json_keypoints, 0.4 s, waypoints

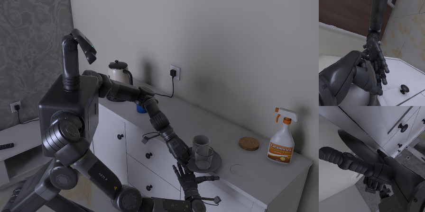R 497 4 70, -11 51 85, -11 85 -52, 96, tips 122 1 32, 35 147 91, 6 157 98, -23 148 93, -49 122 84. L 472 35 20, 41 17 -89, -40 92 -1, 68, tips 14 12 122, 15 -100 125, 6 -43 75, -10 -40 66, -21 -39 60. Camera 392 -1131 951, -2 88 -48, 100 3 0
{"right": {"points": [509.8, -57.1, -32.3, 502.9, -45.2, 100.2, 490.2, 53.1, 40.0], "thumb": [121.8, 0.7, 31.8], "index": [34.9, 147.5, 91.1], "middle": [5.6, 156.5, 98.5], "ring": [-22.7, 148.2, 93.3], "little": [-48.6, 122.3, 84.2]}, "left": {"points": [423.0, 14.3, 127.3, 454.9, 75.5, 19.6, 490.0, -5.5, 20.2], "thumb": [14.1, 11.7, 122.5], "index": [15.3, -100.1, 124.9], "middle": [5.7, -43.1, 74.6], "ring": [-9.8, -40.1, 66.5], "little": [-20.9, -38.8, 59.9]}}

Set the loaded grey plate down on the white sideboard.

{"right": {"points": [504.2, -64.3, -39.7, 496.5, -51.9, 92.7, 485.2, 46.3, 32.1], "thumb": [121.6, 0.7, 31.7], "index": [34.5, 146.2, 93.0], "middle": [5.7, 156.6, 98.2], "ring": [-22.7, 147.6, 93.9], "little": [-48.7, 122.7, 83.2]}, "left": {"points": [458.6, 27.8, 129.8, 489.7, 86.6, 22.1, 524.2, 13.9, 22.5], "thumb": [14.9, 7.7, 123.4], "index": [14.5, -91.8, 126.3], "middle": [5.9, -43.0, 75.2], "ring": [-9.9, -40.1, 66.0], "little": [-21.0, -38.9, 60.1]}}
